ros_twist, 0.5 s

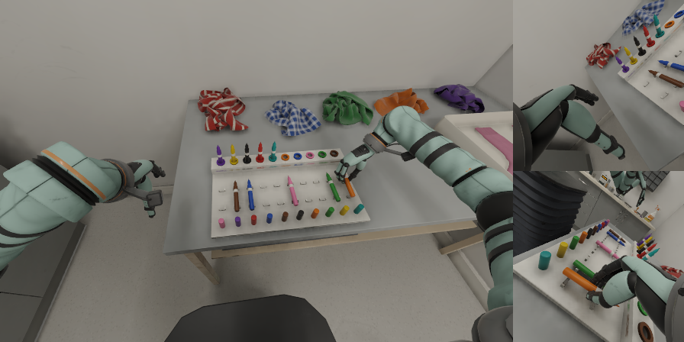R 471 -346 47, -21 1 -98, 0 100 1, 9, tips 13 28 104, 20 50 105, 6 49 105. L 400 169 177, 0 0 -100, -100 0 0, 81, tips 13 10 103, 18 -89 104, 3 -90 105. Base. Camera 153 -11 539, 61 -9 -79, -13 -99 2

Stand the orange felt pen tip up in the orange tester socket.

right_twist: {linear: {x: 0.064, y: 0.125, z: 0.090}, angular: {x: 0.20, y: -0.92, z: 0.21}}
right_gripper: {position: 0.000}
right_thumb: {thumb_x: 0.000, thumb_y: 0.007, thumb_z: -0.002}
right_index: {index_x: -0.001, index_y: -0.003, index_z: 0.000}
right_middle: {middle_x: 0.000, middle_y: 0.000, middle_z: 0.000}
left_twist: {linear: {x: -0.001, y: 0.000, z: 0.000}, angular: {x: 0.00, y: 0.00, z: 0.00}}
left_gripper: {position: 0.081}
left_thumb: {thumb_x: 0.000, thumb_y: 0.000, thumb_z: 0.000}
left_index: {index_x: 0.000, index_y: 0.000, index_z: 0.000}
left_middle: {middle_x: 0.000, middle_y: 0.000, middle_z: 0.000}
cmd_vel: {linear: {x: 0.000, y: 0.000}, angular: {z: 0.000}}
